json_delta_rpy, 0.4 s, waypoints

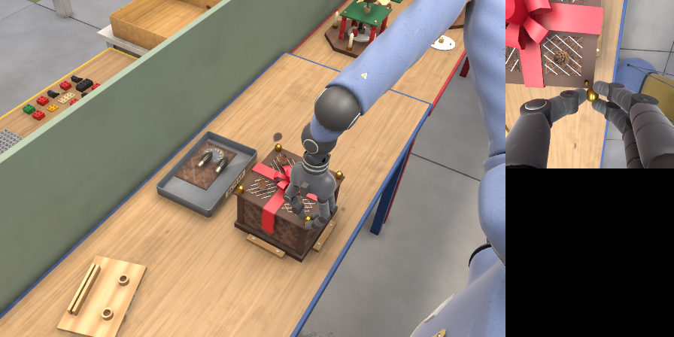R 518 -198 200, -1 1 -100, -100 -10 1, 7, tips 0 -15 176, 15 14 177, -15 14 178. Base. Camera 172 504 1161, 41 -56 -72, -79 -61 2

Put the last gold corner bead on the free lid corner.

{"arm": {"position": {"x": -1.4, "y": 0.2, "z": -7.9}, "rotation": {"roll": -0.3, "pitch": 0.0, "yaw": 0.0}, "grip": 0.00, "thumb": {"thumb_x": 0.0, "thumb_y": 7.5, "thumb_z": -3.0}, "index": {"index_x": 0.0, "index_y": -5.5, "index_z": -2.0}, "middle": {"middle_x": 0.0, "middle_y": -6.5, "middle_z": -2.5}}, "base": {"forward": 0.0, "left": -0.1, "turn_left": 0.0}}
